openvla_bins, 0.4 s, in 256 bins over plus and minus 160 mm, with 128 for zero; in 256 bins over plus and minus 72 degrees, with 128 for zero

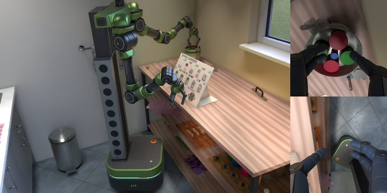R 211 48 1758, 8 89 45, -88 28 -39, 48, tips 0 -33 146, 12 32 146, -12 32 147. L 471 -513 2665, 10 88 46, 98 -1 -19, 46, tips 0 32 145, 12 -32 147, -12 -32 147. Base. Camera 1762, -9 -89 -45

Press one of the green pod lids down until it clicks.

128 128 128 128 128 128 98 128 128 128 128 128 128 128 128 128 123 140 98 124 102 115 97 128 128 128 128 128 128 128 128 128 128 128 128
